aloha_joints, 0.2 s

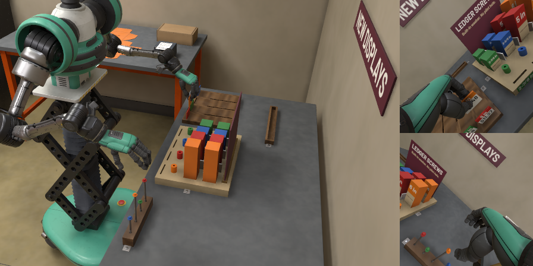R joints -17 38 41 119 66 -71 -20, 402 -443 1053, 24 5 -97, 95 20 25, 65, tips 15 6 125, 21 87 126, 4 87 125, -12 87 122, -27 89 109. L joints -18 36 1 125 27 -53 7, 412 264 906, 18 0 -98, -96 23 -17, 0, tips 17 -39 123, 22 -53 126, 5 -50 125, -12 -47 121, -28 -49 110. Torso joints 361. Base. Camera 764 -1321 1804, -15 81 -56, 97 22 5
[-0.322, 0.633, 0.015, 2.175, 0.467, -0.917, 0.130, 0.00, 0.017, -0.039, 0.123, 0.022, -0.053, 0.126, 0.005, -0.050, 0.125, -0.012, -0.047, 0.121, -0.028, -0.049, 0.110, -0.298, 0.672, 0.713, 2.082, 1.150, -1.231, -0.342, 0.68, 0.015, 0.006, 0.125, 0.021, 0.087, 0.126, 0.004, 0.087, 0.125, -0.012, 0.087, 0.122, -0.027, 0.089, 0.109, 0.361, 0.000, 0.000, 0.000]

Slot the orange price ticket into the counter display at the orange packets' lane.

[-0.263, 0.522, -0.130, 2.207, 0.258, -0.973, 0.189, 0.00, 0.020, -0.071, 0.107, 0.019, -0.032, 0.116, 0.005, -0.041, 0.120, -0.011, -0.044, 0.119, -0.027, -0.049, 0.110, -0.298, 0.671, 0.714, 2.082, 1.151, -1.231, -0.343, 0.69, 0.015, 0.006, 0.124, 0.021, 0.086, 0.126, 0.004, 0.087, 0.125, -0.012, 0.087, 0.122, -0.027, 0.089, 0.109, 0.361, 0.000, 0.000, 0.000]
